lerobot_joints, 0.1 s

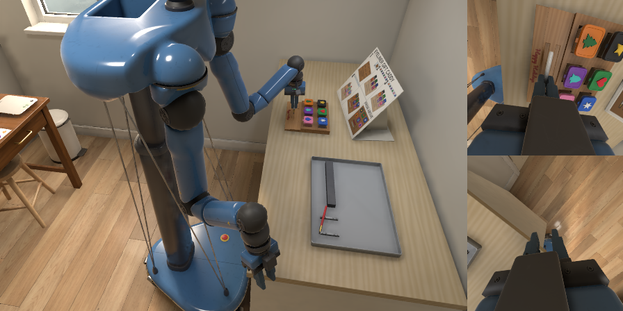R joints 40 -6 136 0 -114 0, 332 -427 960, 22 -18 -96, -64 -77 0, 28. L joints 46 12 108 0 -114 44, 378 522 917, 8 7 -99, 100 0 8, 7. Torso joints 697. Base. Camera 335 -897 1840, -14 73 -67, 99 17 -1
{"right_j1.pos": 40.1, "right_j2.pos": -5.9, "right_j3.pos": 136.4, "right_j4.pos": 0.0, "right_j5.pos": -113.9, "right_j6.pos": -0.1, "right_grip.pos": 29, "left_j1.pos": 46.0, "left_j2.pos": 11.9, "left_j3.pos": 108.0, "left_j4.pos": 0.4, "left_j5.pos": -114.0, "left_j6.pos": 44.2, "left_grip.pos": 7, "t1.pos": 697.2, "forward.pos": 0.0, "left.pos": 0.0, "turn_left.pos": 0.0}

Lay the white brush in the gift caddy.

{"right_j1.pos": 40.1, "right_j2.pos": -5.9, "right_j3.pos": 136.4, "right_j4.pos": 0.0, "right_j5.pos": -113.9, "right_j6.pos": -0.1, "right_grip.pos": 29, "left_j1.pos": 46.6, "left_j2.pos": 12.5, "left_j3.pos": 106.7, "left_j4.pos": 0.1, "left_j5.pos": -113.6, "left_j6.pos": 43.4, "left_grip.pos": 4, "t1.pos": 697.3, "forward.pos": 0.0, "left.pos": 0.0, "turn_left.pos": 0.0}
